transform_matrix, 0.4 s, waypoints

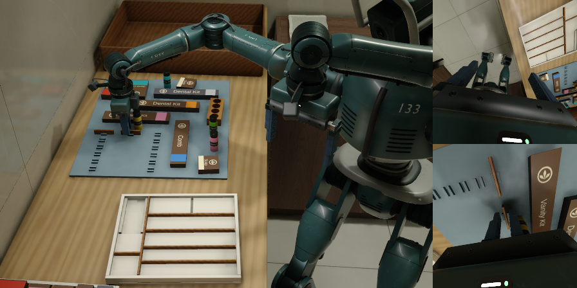R 283 -669 35, -1 0 -100, -82 -58 1, 19. L 415 -44 348, 0 0 -100, 0 -100 0, 110. Base. Camera 1110 297 956, -62 -48 -62, -61 80 0
right matrix: 0.578 -0.816 -0.009 0.283 -0.816 -0.578 0.000 -0.669 -0.005 0.007 -1.000 0.035; gripper: 0.019
left matrix: 1.000 0.002 0.000 0.415 0.002 -1.000 0.000 -0.044 0.000 0.000 -1.000 0.348; gripper: 0.110
base: 0.000 0.000 0.000

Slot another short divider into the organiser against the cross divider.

right matrix: 0.578 -0.816 -0.008 0.283 -0.816 -0.578 0.000 -0.669 -0.004 0.006 -1.000 0.030; gripper: 0.000
left matrix: 1.000 0.002 0.000 0.414 0.002 -1.000 0.000 -0.044 0.000 0.000 -1.000 0.348
